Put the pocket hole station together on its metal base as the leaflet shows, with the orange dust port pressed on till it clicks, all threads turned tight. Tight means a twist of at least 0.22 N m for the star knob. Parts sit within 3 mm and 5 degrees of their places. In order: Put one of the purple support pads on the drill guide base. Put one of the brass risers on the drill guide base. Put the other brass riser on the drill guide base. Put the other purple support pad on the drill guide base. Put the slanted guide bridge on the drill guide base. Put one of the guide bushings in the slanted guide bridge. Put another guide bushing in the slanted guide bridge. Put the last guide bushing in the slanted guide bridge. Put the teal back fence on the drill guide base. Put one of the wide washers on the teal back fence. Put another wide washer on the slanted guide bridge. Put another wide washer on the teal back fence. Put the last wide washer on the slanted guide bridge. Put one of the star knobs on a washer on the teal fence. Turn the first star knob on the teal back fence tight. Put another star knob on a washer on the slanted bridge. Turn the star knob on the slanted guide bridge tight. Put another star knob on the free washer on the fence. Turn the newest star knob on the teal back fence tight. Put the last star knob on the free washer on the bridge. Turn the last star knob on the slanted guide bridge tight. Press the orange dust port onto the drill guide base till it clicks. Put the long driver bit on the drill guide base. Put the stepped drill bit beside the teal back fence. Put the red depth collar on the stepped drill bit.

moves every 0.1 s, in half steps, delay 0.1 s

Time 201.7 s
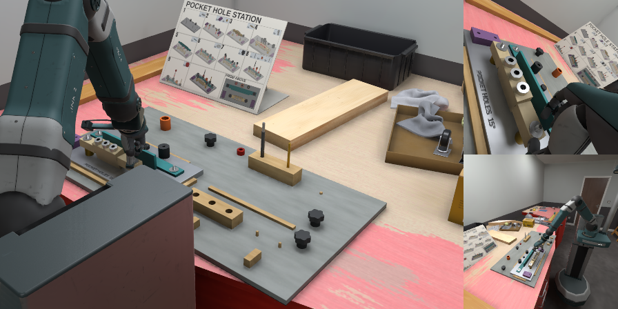C530 R444674548499600500512500599022t516520608i517570608m507544568e439552464

Rt500503499m499500505
hold
hold
R500486500
R500474500
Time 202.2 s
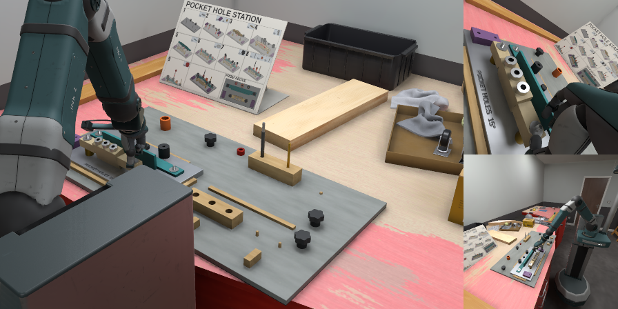C530 R444674548499600500512501599020t516523606i517571608m506544574e439552464

R500468500
R499474498
R500484500
hold
hold
